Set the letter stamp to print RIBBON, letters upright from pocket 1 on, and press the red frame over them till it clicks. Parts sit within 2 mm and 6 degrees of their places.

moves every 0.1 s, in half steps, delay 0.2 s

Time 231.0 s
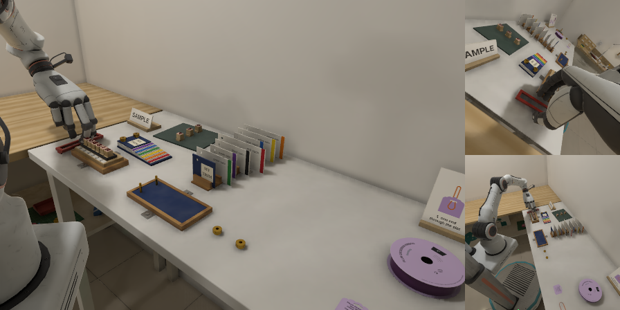C526 R388604484504600496584495446043t521534677i534598678m509598678r486557594l470555585e389506409

R503512497501500501500
Rm500501501
hold
hold
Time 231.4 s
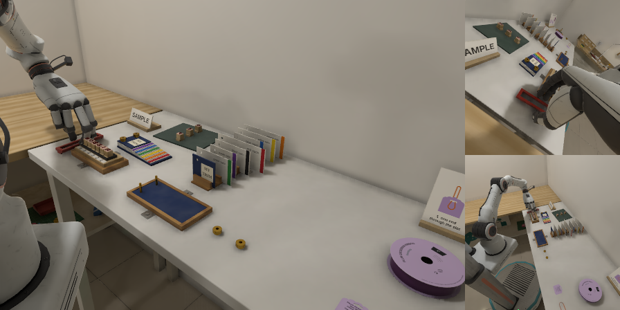C526 R388604484505600496584494446043t521534677i534598678m509598677r486557594l470555585e389507410

R501504499t500507500i500495500m500496501
R501498499t500512500i500489500m500491501
R503496500t500504499i500498500m500499500l500500499
Rt501511497i499495499m499495498r500500497l501501497
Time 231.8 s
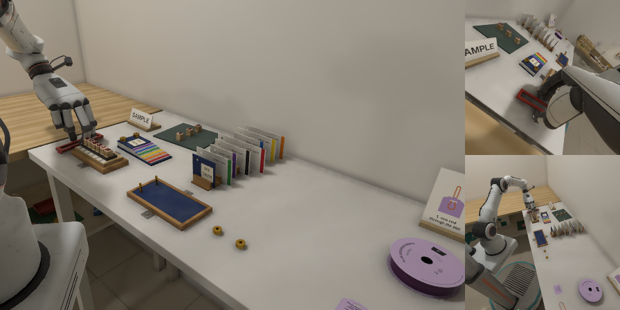C526 R388604484505600496584493446037t521538677i534596678m509596678r486557594l470555585e388507410

Rt502519494i499491497m499492496r500500496l501501496
Rt502524493i499487497m499487496r500500496l501501496
Rt501514496i499492498m500492498r500500496l501501496
Rt501509497r499500496l501501497
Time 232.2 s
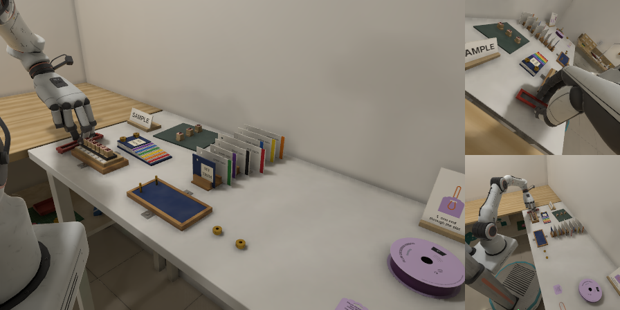C526 R388604485504600497584495446013t522553673i533585676m508589676r486557590l470556581e389506409

Rl500500498
Rt500503499i500501500m500497499r499500500l501500500
R500500497t500491502i500507501m500503500r500500503l501499503
Rt499483503i501511502m500508501r500501505l501498504
R501502499t499481503i501512502m500509501r500500506l501498504
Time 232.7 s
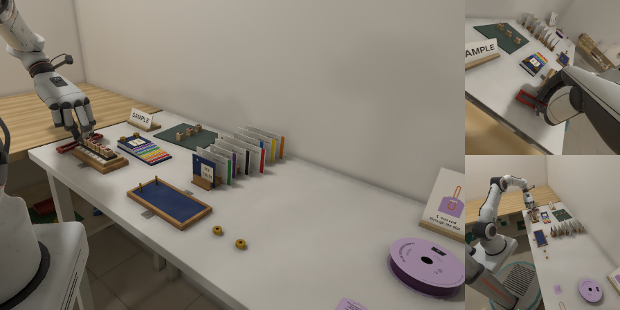C526 R388604485504600497584495446012t522553674i533585676m509589677r486557586l470557578e389506409

Rt499486502r500500503l500500503
R501498501t500496500i500502500m500502500r500500503l500500502
R501500499r500500501l500501502
R501504499l500500501
